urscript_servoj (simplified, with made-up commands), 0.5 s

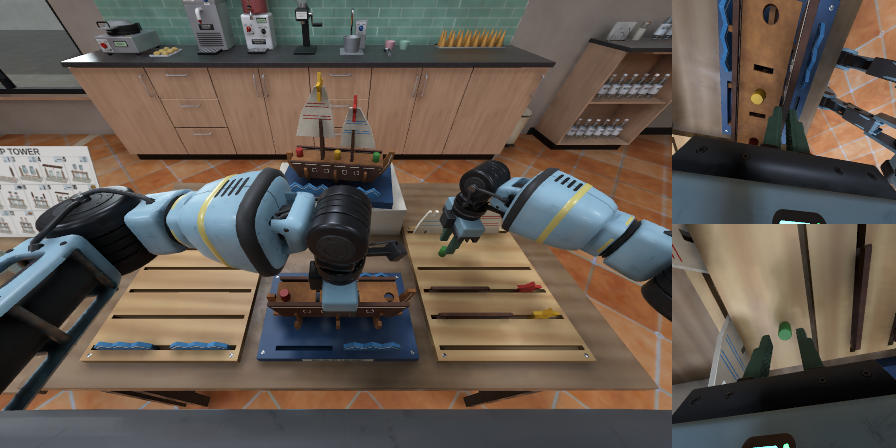R joints 94 44 -79 81 -103 85 -54, 567 -304 50, 0 1 -100, -100 0 0, 35. L joints 103 13 -84 114 83 -97 9, 360 -5 140, 0 0 -100, -100 0 0, 8. Torso joints 434. Base. Head 0 47. Camera 178 0 545, 68 0 -73, 0 -100 0
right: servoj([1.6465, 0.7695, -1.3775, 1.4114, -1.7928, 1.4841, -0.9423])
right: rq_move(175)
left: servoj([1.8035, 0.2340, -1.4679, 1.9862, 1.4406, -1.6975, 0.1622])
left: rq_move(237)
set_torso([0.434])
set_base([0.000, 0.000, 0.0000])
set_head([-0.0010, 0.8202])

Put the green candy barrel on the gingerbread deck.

right: servoj([1.6356, 0.7684, -1.3811, 1.4094, -1.7994, 1.4710, -0.9413])
left: servoj([1.7944, 0.2363, -1.4758, 1.9856, 1.4281, -1.6900, 0.1583])
left: rq_move(255)
set_base([0.000, 0.000, 0.0001])
